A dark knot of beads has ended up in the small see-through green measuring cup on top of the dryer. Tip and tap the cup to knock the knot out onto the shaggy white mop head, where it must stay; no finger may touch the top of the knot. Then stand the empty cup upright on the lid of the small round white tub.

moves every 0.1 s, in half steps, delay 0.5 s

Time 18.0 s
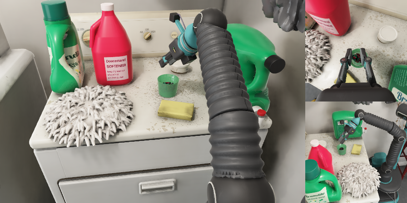C535 R511580424461569561584500554040e535588304

R500500500500500500535
hold
hold
hold
hold
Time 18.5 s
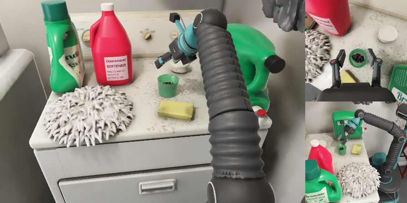C535 R511580424461569561584500554080e535588304

R504514498
R512538492
R514560494500502500500
R510574500
R502576508
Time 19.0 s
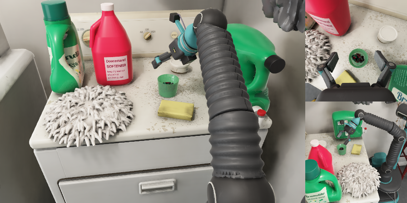C535 R511580424461569561584500554096e535588304

R496564512
R492548514
R492536512
R494522508
R498510504
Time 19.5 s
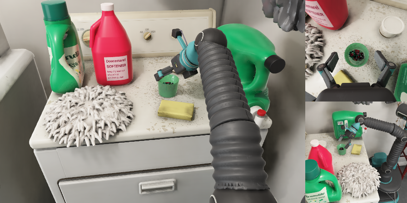C535 R514596423461569561585500553096e535589297

hold
R500500500500500500460
R500500500500500500460
R500500500500500500460
hold
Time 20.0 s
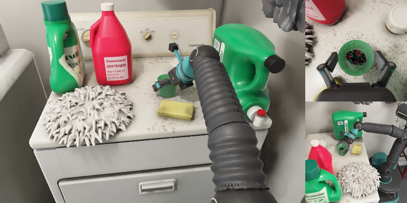C535 R512604426462569561585500553096e535589297

hold
R500500500500500500460
R500500500500500500460
R500500500500500500490
R500500500500500500490
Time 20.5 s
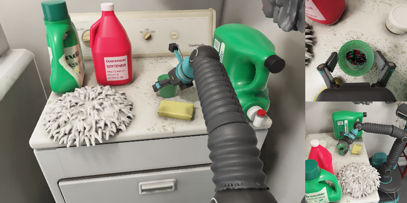C535 R512604426462569561585500553078e535589297

R500500500500500500490
hold
hold
hold
hold
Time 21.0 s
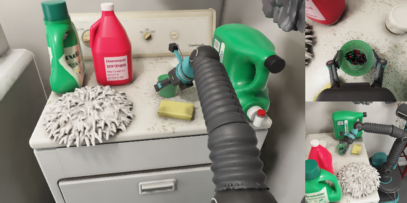C535 R512604426462569561585500553072e535589297

R498478498
R496454498
R494438496
R490436496
R486442492
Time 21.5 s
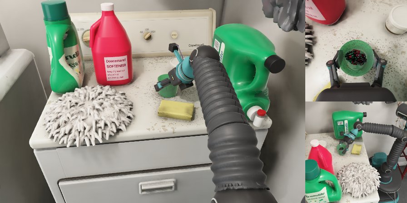C535 R512604426462569561585500553072e535589297

R484454492
R490474496
hold
hold
hold
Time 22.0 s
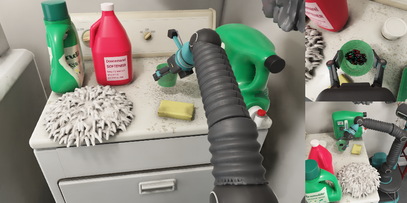C535 R510589424462569561585500553072e536588301

R476494494502496494500
R448488487504490488500
R424484479508484482500
R410482475512480478500
R395478470516478476500
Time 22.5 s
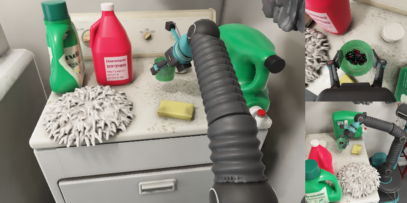C535 R508587424462569561584499554072e536588302

R389480466518478476500
R387482462520476476500
R387486462520476478500
R387492462522478478500
R391496462522478476500
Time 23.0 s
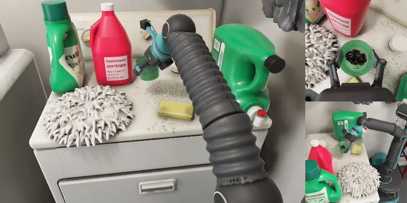C535 R488583419466571562575481564072e539588304

R403498466520480478500
R420502473516484484500
R438502479512488488500
R454502483510492490500
R476502490
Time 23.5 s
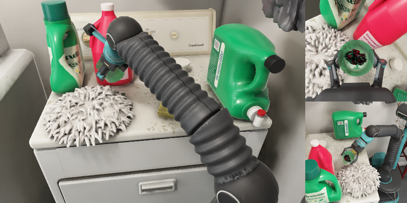C535 R456579408469565569551450570072e538588310

hold
hold
hold
R500500500510486484500
R500502500517470466500
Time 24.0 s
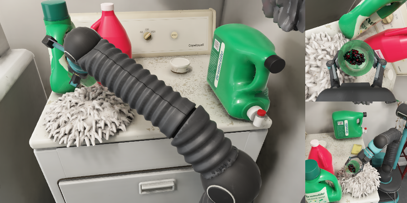C535 R444580403469562572541440569072e534588314

R500504500525460454500
R500506500529454446500
R500506500531452441500
R502506500531452439500
R500504500531452439500
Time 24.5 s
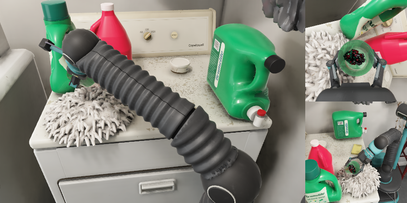C535 R444580404469561573521429568072e534588314

R500506500531452437500
R500506500531452437500
R500506500533454437500
R502506500533454437500
R500504500533454437500
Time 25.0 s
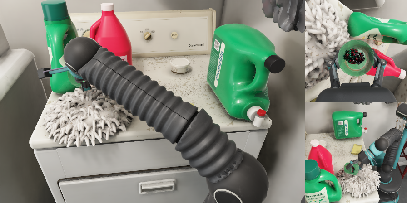C535 R444582404468557576453421539072e537588312

R502504500531454437500
R500506500531456437500
R500506500529462444500
R500508500525468456500
R504526494522482476500
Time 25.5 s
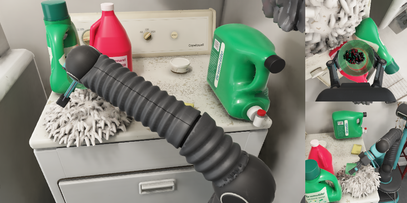C535 R444583404467553578412453495072e539588311

R506538490520494496500
R502510494520500508500
R498468504522500512500
R496460508524500512500
R498468506526500512500
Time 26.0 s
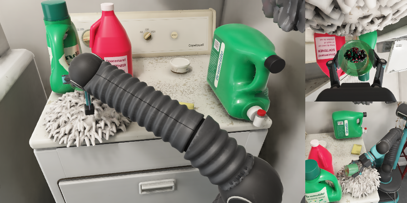C535 R444588403465547581408500460072e543588308

hold
R498496500506500502500
hold
R500500500
hold
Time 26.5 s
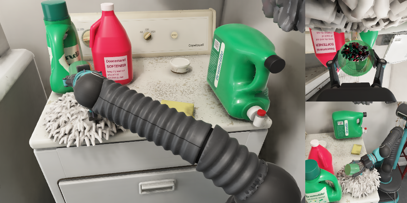C535 R444583404462527588408500460072e548589306

R502496504496504508500
R504486508488512518500
R514480514481520532500
R526478518475528544500
R542480519471536552500
